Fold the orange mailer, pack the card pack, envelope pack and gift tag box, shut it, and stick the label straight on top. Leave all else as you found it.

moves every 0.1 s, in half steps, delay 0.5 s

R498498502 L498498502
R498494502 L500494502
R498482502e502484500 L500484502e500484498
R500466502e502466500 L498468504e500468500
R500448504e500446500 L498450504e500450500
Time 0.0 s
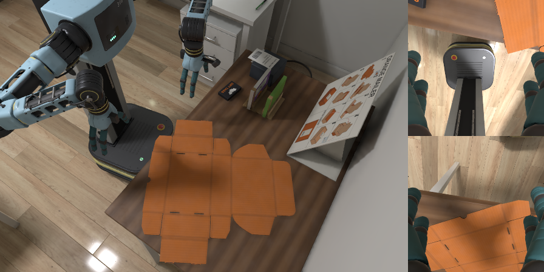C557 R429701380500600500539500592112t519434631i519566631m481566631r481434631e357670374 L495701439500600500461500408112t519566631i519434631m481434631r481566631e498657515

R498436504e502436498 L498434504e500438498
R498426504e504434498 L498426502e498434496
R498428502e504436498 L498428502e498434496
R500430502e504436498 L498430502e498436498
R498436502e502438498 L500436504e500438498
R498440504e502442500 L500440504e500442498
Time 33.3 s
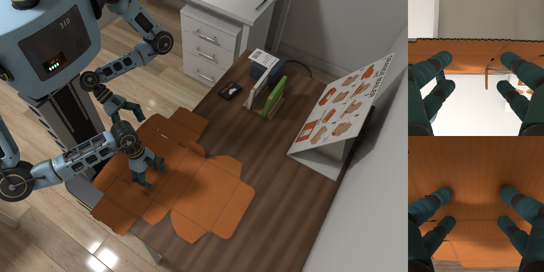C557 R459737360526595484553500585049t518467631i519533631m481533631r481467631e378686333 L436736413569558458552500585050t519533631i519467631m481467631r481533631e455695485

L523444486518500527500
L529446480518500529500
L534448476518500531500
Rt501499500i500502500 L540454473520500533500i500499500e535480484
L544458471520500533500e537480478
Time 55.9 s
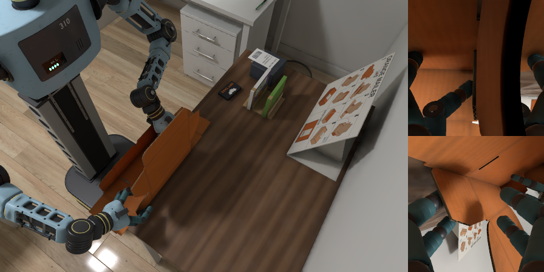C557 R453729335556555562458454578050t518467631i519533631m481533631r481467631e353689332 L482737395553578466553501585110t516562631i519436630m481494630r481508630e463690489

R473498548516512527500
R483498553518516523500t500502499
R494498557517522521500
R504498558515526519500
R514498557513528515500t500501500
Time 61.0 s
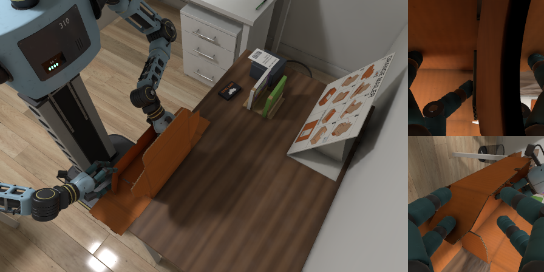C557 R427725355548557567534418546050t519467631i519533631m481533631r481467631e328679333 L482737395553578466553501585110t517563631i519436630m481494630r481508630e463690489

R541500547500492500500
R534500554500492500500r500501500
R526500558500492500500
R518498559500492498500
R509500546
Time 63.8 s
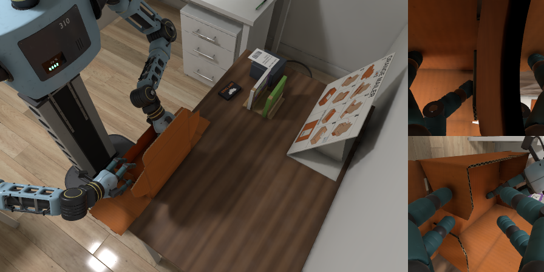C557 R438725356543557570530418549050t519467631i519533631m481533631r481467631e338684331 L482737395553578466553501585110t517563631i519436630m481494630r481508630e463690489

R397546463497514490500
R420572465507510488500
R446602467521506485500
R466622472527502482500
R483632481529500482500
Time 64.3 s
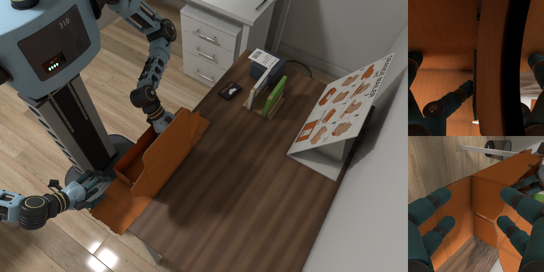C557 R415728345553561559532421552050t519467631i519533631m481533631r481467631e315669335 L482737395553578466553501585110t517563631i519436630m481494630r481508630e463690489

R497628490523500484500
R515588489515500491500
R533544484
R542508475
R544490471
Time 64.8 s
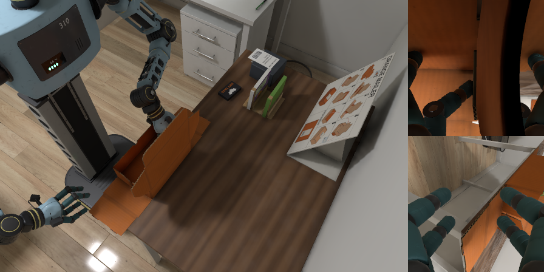C557 R401745338562549561527414543050t519467631i519533631m481533631r481467631e317680344 L482737395553578466553501585110t517563631i519436630m481494630r481508630e463690489

R530468476
R517448483498500502500
R505432492496496504500e463468482
R502426500498492506500e460462477
R506422504499484508500e474460468
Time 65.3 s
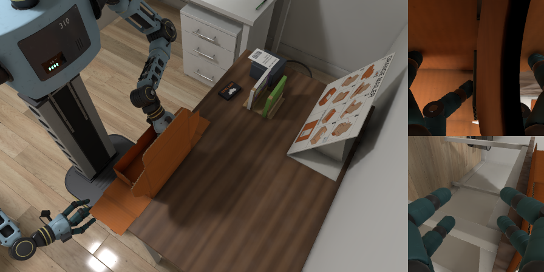C557 R405758334565539565521408534050t519467631i519533631m481533631r481467631e331689343 L482737395553578466553501585110t517563631i519436630m481494630r481508630e463690489

R509424507501478512500m500501500e489464461
R513426513503472514500e505468456
R519428515503470516500
R527430516503470516500
R535434516499472516500m500502500
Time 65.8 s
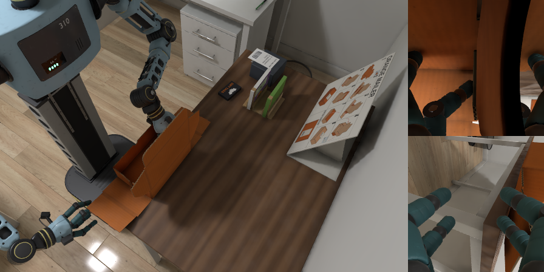C557 R408747331562542566523410536050t519467631i519533631m481532631r481467631e326683339 L482737395553578466553501585110t517563631i519436630m481494630r481508630e463690489

R545440515495480516500
R553446515493486514500
R557450514491494513500m500502500
R561456516489498509500
R565460520486500507500m500503500
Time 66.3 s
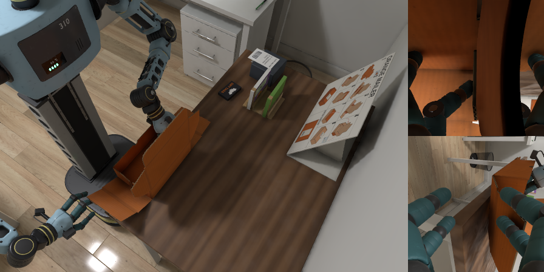C557 R411733334544547576525412540050t519467631i519533631m481532631r481467631e328678330 L482737395553578466553501585110t517563631i519436630m481494630r481508630e463690489

R568464522486502505500
R568468524484506503500
R568472528482510501500
R566480532482514497500
R563486538482518495500
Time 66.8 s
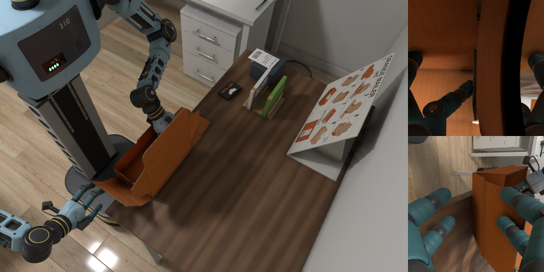C557 R421723337533555576530417547050t519467631i519533631m481532631r481467631e336677326 L482737395553578466553501585110t517563631i519436630m481494630r481508630e463690489

R555496544484518493500
R548506553488514493500
R540520556490510497500
R531530552488504501500
R525532542481502511500m500500501
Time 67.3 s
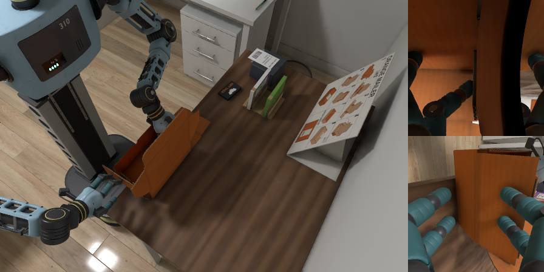C557 R435717341536564568534423555050t519467631i519533631m481533631r481467631e342679325 L482737395553578466553501585110t517563631i519436630m481494630r481508630e463690489

R518532533469500518500m500499500
R514534523461500523500
R511534515459500523500i500501501
R507526510469502518500m500499500
hold
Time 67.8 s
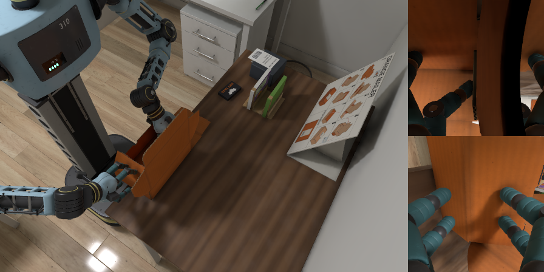C557 R443720351542569559536428559050t519467631i519533631m481535631r481467631e345683327 L482737395553578466553501585110t517563631i519436630m481494630r481508630e463690489

hold
hold
R502502502
hold
R504504502492500505500t500505500m500495500r500505500
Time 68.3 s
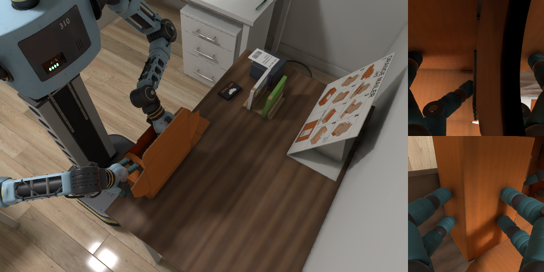C557 R445726354532585541545448573051t519467631i519533631m481533631r481467631e352684326 L482737395553578466553501585110t517563631i519436630m481494630r481508630e463690489

R510506501481500509500
R516512499467502512500t500505500m500495500r500505500
R518518497457506511500t500500501m500501500r500502500
R518522493450508507500t500505499i500489498m500491498r500509498
R517526491448508505500
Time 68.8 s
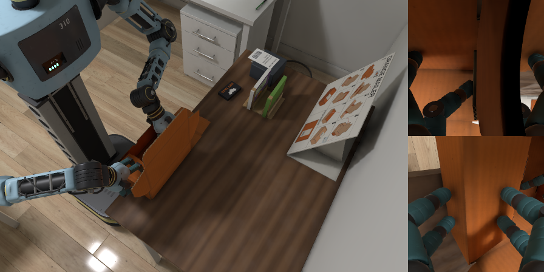C557 R445727354531587539546450573051t519467631i519534631m481533631r481467631e353684327 L482737395553578466553501585110t517563631i519436630m481494630r481508630e463690489

R517526489448506501500t500506499m500491498r500509498
R517526489448504495500m500495499
R517524489451504489500i500496500m500498500
R513518489457502481500i500495500m500497500r500504499
R507512489464502476500t500506499i500490499m500492499r500509498
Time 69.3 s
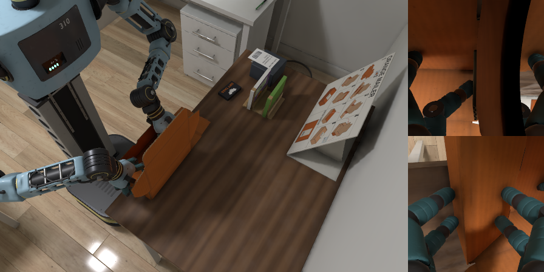C557 R448730353526595516551472582043t519472631i519532631m481528631r481474631e361685327 L482737395553578466553501585110t517563631i519436630m481494630r481508630e463690489

R503508492474500474500t500507499i500488498m500491498r500511498
R501504492483500479500t500507498i500487497m500490497r500511497
Rt500507498i500487496m500490497r500512496
Ri500486496m500490497r500514495
R502502496t500507499i500485496m500489497r500515495
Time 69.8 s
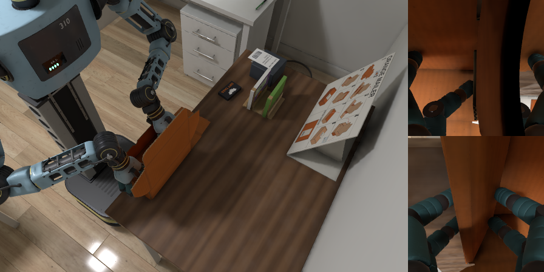C557 R451735350531594483553497585033t519477630i519526630m481521629r481479630e363687330 L482737395553578466553501585110t517563631i519436630m481494630r481508630e463690489

R502502498498500498500t500507498i500484495m500489496r500516494
Ri500483495m500488496r500517494
R502502498t500508497i500482494m500486494r500518492
Rt500509497i500481494m500485494r500519492
R502500500500500500500t500510496i500480493m500484493r500520491 L500500500500500500500
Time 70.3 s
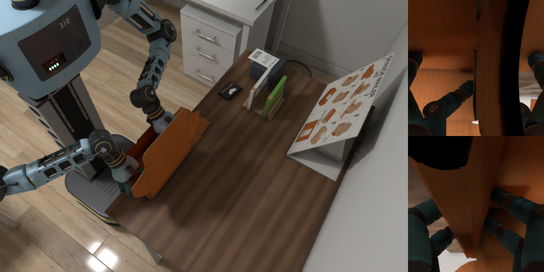C557 R451735349541588475553500585022t519483629i519521629m481515629r481483630e360687330 L482737395553578466553501585110t517563631i519436630m481494630r481508630e463690489

Ri500479492m500483492r500521490
Rt500511496i500478492m500482492r500523490
Rt500512495i500478491m500481491r500524488
R498500502 L498502502
Rt500512495m500482491r500525487
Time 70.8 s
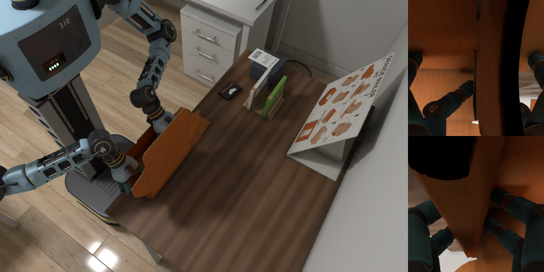C557 R451735349542587474553500585021t519484629i519521629m481515629r481483630e360687330 L482737395553578466553501585110t517563631i519436630m481494630r481508630e463690489

Rt500513495i500482491m500482491r500525486 L496508504
R498498506498500498500t500513495i500483492m500481490r500525486 L495518508500502500500
R496498504t500514495i500481491m500479489r500526485 L493522511t500498500
R498498502t500514494i500480489m500478488r500527484
Rt500514493i500479488m500477487r500528483
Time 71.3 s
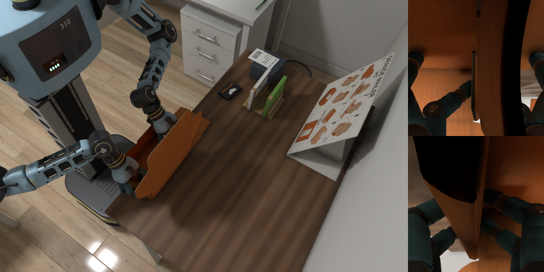C557 R452735348541587474553500585004t519488627i519509626m481509627r481489628e360687330 L482736395553578467552500585109t519563631i519437631m481494630r481509631e463690489

Rt500515493i500477486m500476485r500529482
Rt500515492i500476485m500475484r500530481
hold
Rt500517492i500474484m500473483r500531479
Rt500517491i500473482m500472482r500532478
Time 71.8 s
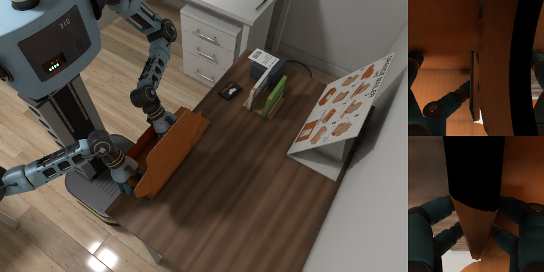C557 R451735348542587473553500585003t519490628i519509627m481509628r481489628e359687330 L482737395553578466552501585110t517563630i519437631m481494630r481509630e463690489

R500498502498500496500t500516492i500475484m500474483r500530480
R498498504489500485500t500511495i500481489m500480489r500524486 Li500501500m500508496r500493497
R494498506482500471500t500508497i500485492m500484492r500520489
R492498507476498464500t500506498i500488494m500488494r500517491
R493498509475498460500t500504499i500491496m500490495r500515493
R495502508478498465500t500503500i500492497m500491496r500513494
R495508508484498473500t500502500i500493498m500493497r500512495
R497514508487500481500i500495498m500494498
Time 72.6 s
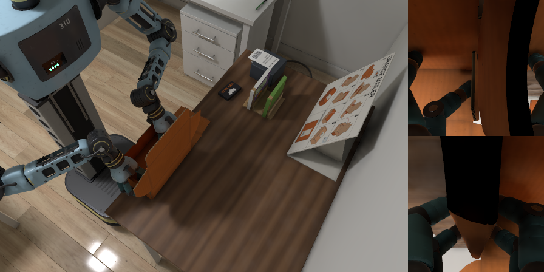C557 R451735348547583470554500584003t519490628i519509627m481509628r481489629e357687330 L482737395553578467552501585110t517562630i519436630m481494630r481509630e462690489

R497520508489500485500t500502499m500495498r500511495
Rt500503498i500498499m500494497r500509495
Rr500509496
Rt500503499i500498500m500495498
hold
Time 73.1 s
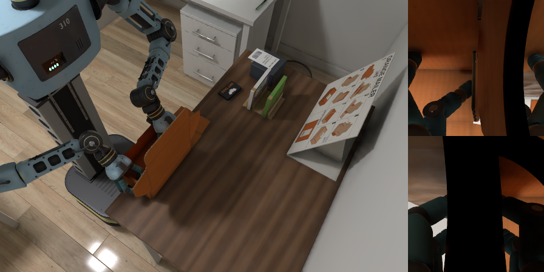C557 R450734349562568461553500585005t519488629i519509627m481510629r481488630e351688332 L482737395554577466553501585110t517562630i519435630m481494630r481509630e462690489

Rm500496498r500509496
Ri500499499
hold
Rm500497498 Lt502497501i500504501m500499500r500501500
Rt500502499i500499500m500498499r500504498 Lt502486501i500515502m500497502r500502501
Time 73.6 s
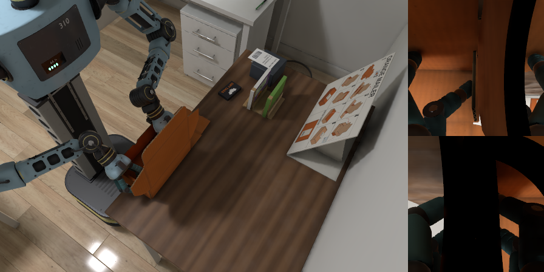C557 R450735349563567461553500585006t519487629i519509628m481509628r481487630e351688332 L482737395554577466553501585110t516562630i519436630m481494629r481509630e462690490

Rt500499500i500500501m500501500r500499500
R500506500498502498500t500498500i500502500m500502500r500498500 Lt502485501i500516502m500498501
R502488496507502510500t500496500i500505500m500505500r500496500 L496516504t502483502i500518502
R505464492513502521500t500494500i500508501m500509501r500494500 L492500507504502506500t502483502i500519503
R507438491518502531500t500493501i500509502m500510502r500493500 L487474511509500513500t502483502i500519503
R508424495522500537500t500495502i500508503m500509503r500495501 L483454513514500523500t502484501i500518502
R508416501525498540500m500506502 L483438513516500529500t501487500i500514501
R509418511527498540500i500504502 L481436515518502537500t501495500i500512500
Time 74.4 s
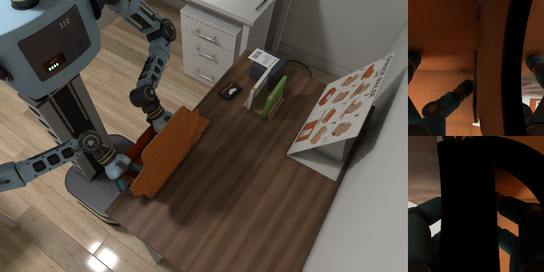C557 R450735350561569462552500585009t519485629i519511628m481510628r481484630e352688332 L482737396554577466553501585105t516558629i519437629m481492631r481511631e462690490

R516426527527498542500 L481438515521502541500t500495500i500510500
R527450546525498540500m500501500 L481442515521502543500m500478500r500516500
R540478565520498537500m500501500 L483446517519502543500
R547518571516498529500i500501500 L486452525511504541500r500516500
R544558565511498519500 L488458533499504540500m500489499r500512499
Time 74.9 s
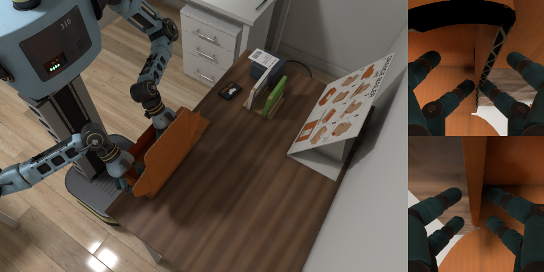C557 R451723348544586472553500585027t519477631i519521630m481521631r481477631e362686328 L479730398543586472553501585062t518536631i519458631m481491631r481511631e465689488

R531588548509500511500 L489468545486504537500
R516608529 L490476555474502534500m500497500
R505598514 L490484563466502532500r500502500
R498576504 L489494571462500531500
R496552502 L485510581458500529500
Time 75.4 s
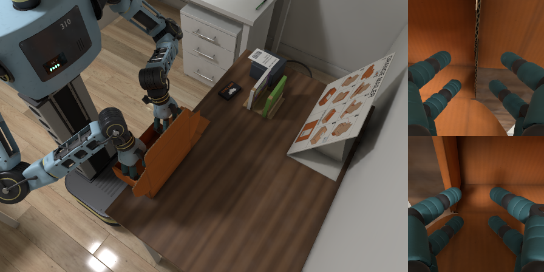C557 R458718358521597486553501585029t519477631i519523631m481523631r481477631e382687335 L476720401517597482553507585051t518533631i519466631m481471631r481527632e469686486

R496538500 L480530596456498525500
R498524500 L477540602455498521500
L474544596459498519500e449366612
R498516498 L478544586461498519500e429420577
L482556585461496519500
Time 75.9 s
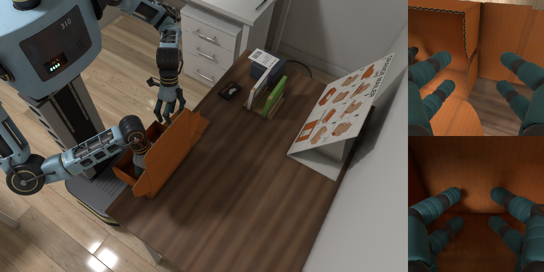C557 R461736363517598489553500585029t519477631i519523631m481523631r481477631e382690340 L474716412494593463549535580050t518533631i519467631m481467631r481533631e463678510

L486570591459494521500
Rt500500501i500501501 L492592587459494521500
L497610570459496523500
L503628548459498523500
L506636528463500520500
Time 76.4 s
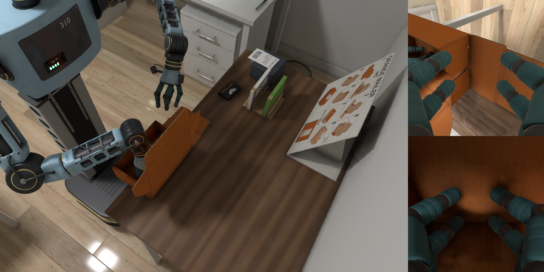C557 R461738363517598489553500585029t519477631i519522631m481523631r481477631e382690340 L469724431481576437541564565050t518533631i519467631m481467631r481533631e449658533

L511622507471500516500
L518596493481500511500
L529556482
Ri500502501 L539520477
L539488479
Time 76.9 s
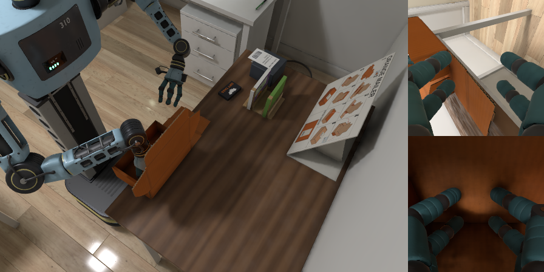C557 R461738363517598489553500585029t518477631i519523631m481523631r481477631e382690340 L468744446473551418527585545050t518533631i519467631m481467631r481533631e432676527

Ri500502502 L535466484
L521448491504502500500
L512434495504504500500e514464535
L506426496506510502500
L501422492508518505500
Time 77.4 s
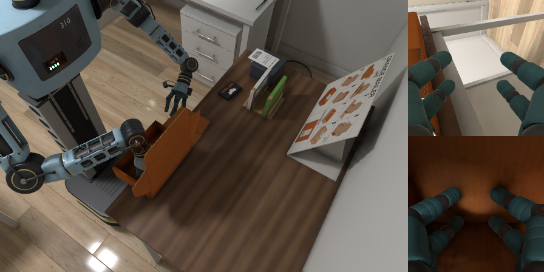C557 R461738363517598489553500585029t519477631i519523631m481523631r481477631e382690340 L473758444470539413521592533050t518533631i519467631m481467631r481533631e437687516

Ri500503501 L499422486512524507500
L499422480513528509500m500499500
L498424472515530509500
L498428466517530509500
L501434458516524505500m500498500
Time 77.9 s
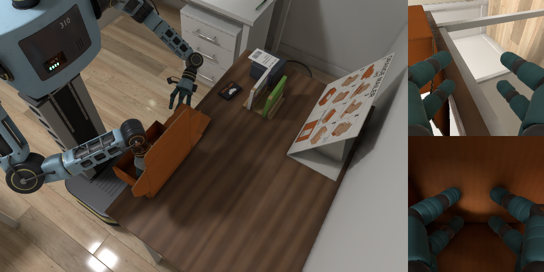C557 R461738363517598489553500585029t519477631i519522631m481523631r481477631e382690340 L477747443468542415523591536050t518533631i519467631m481468631r481533631e440681522

L507440451516518503500
Ri500503501 L510446445516512499500
L512450439516506495500
L512456435514502493500m500497500
Rt500499501i500504502 L510460431511500491500
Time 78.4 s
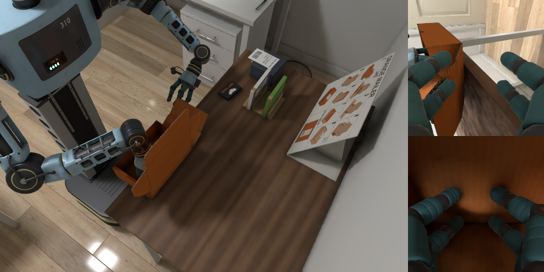C557 R461738363517598489553500585029t519477631i519523631m481523631r481477631e382690340 L476732438450547427525588540050t518533631i519467631m481468631r481533631e451675522

L509466427509496489500
L507472425509492485500m500497500
L503478426507486482500
L497482426505484480500
L485492427503482482500
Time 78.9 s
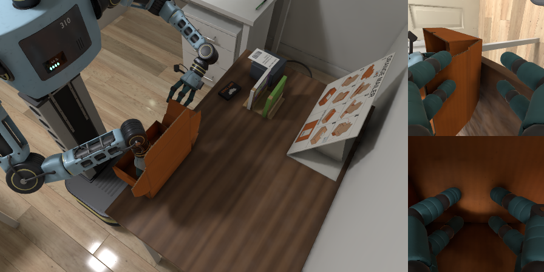C557 R461738363517598489553500585029t519477631i519523631m481523631r481477631e382690340 L478722427446556437529583548050t518533631i519467631m481468631r481533631e459675517

L475500429501484484500
L468514436501488488500m500499500
L466526442505494490500m500501500
Ri500505501 L471532454517498487500m500502500
L478534463529498480500
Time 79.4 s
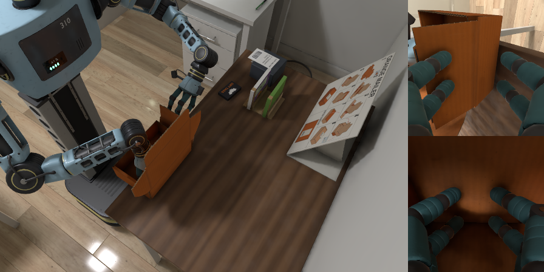C557 R461738363517598489553500585029t519477631i519522631m481523631r481477631e382690340 L480717413457565437535576555050t518533631i519467631m481466631r481533631e463678511

L484532475536498476500i500498501
L489532483538498473500i500498501
L493522488529500480500
hold
L498506498508500495500i500499500
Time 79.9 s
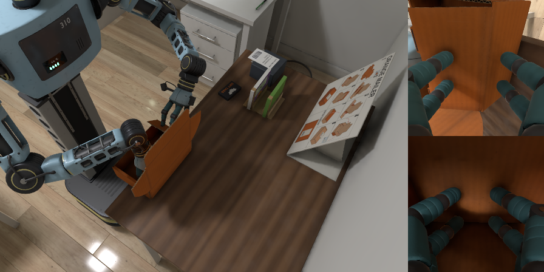C557 R461738363517598489553500585029t519477631i519522631m481523631r481477631e382690340 L474721401467571438538570560049t518533631i519468631m481466631r481533631e463682504

Rt500498500
hold
hold
L502506494513498489500t500497500m500503500r500496500
Rt500498501i500505502 L505512488523498480500t500495500m500505500r500495500
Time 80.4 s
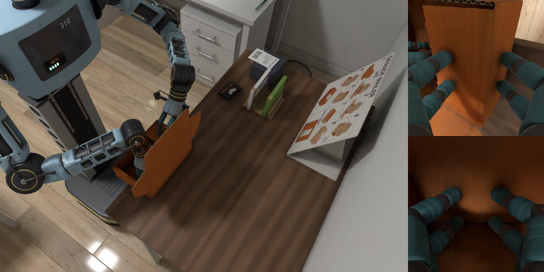C557 R461738363517598489553500585029t519478631i519523631m481523631r481477631e382690340 L473726399477586454546551573050t518533631i519467631m481467631r481533631e466684498

L509518485530496468500r500495500
L513524485529494460500t500501500m500499500r500495500
L515526487527492456500t500501500r500495500
Rt499498502 L517528487525492454500r500495500
L517526489521494453500t500499500m500501500r500499500
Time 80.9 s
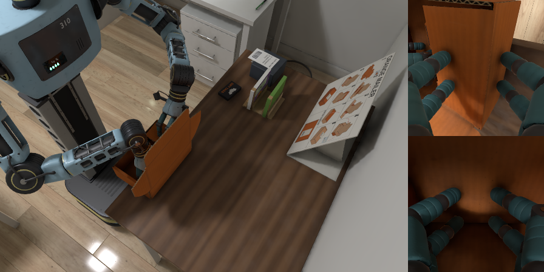C557 R461738363517598489553500585029t519477630i519523631m481523631r481477631e382690340 L473727399479588457546548575050t518532631i519466631m481467631r481532631e467684495

Ri500505502 L517526491517496451500t500494499i500510499m500510499r500492498
Ri500505502 L516520493507496451500r500493498
Rt500497501 L516514497497496454500t500494499i500511499m500509499r500493498
L512508499491498460500t500495500i500510499m500508499r500493499
L510506501488500469500t500494499i500510498m500508498r500492498
